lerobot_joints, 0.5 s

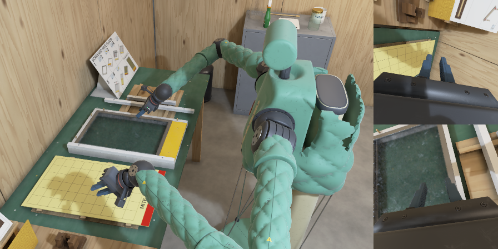R joints 68 60 -86 124 -148 68 75, 744 -260 104, 67 0 -74, -1 -100 0, 43. L joints 20 93 -23 135 43 -50 -27, 662 469 306, 82 0 -58, 58 0 82, 20. Torso joints 712. Base. Camera 217 1207 1244, 14 -77 -62, -98 -19 2
{"right_j1.pos": 68.2, "right_j2.pos": 59.8, "right_j3.pos": -86.3, "right_j4.pos": 123.6, "right_j5.pos": -148.4, "right_j6.pos": 68.3, "right_j7.pos": 75.3, "right_grip.pos": 39, "left_j1.pos": 20.0, "left_j2.pos": 93.2, "left_j3.pos": -23.4, "left_j4.pos": 134.5, "left_j5.pos": 42.8, "left_j6.pos": -50.0, "left_j7.pos": -27.4, "left_grip.pos": 18, "t1.pos": 712.5, "forward.pos": 0.0, "left.pos": 0.0, "turn_left.pos": 0.0}

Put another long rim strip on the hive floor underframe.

{"right_j1.pos": 66.9, "right_j2.pos": 71.9, "right_j3.pos": -85.2, "right_j4.pos": 122.7, "right_j5.pos": -145.1, "right_j6.pos": 57.2, "right_j7.pos": 67.8, "right_grip.pos": 42, "left_j1.pos": 20.0, "left_j2.pos": 93.1, "left_j3.pos": -23.4, "left_j4.pos": 134.4, "left_j5.pos": 42.8, "left_j6.pos": -50.1, "left_j7.pos": -27.5, "left_grip.pos": 18, "t1.pos": 712.9, "forward.pos": 0.1, "left.pos": 0.0, "turn_left.pos": 0.0}
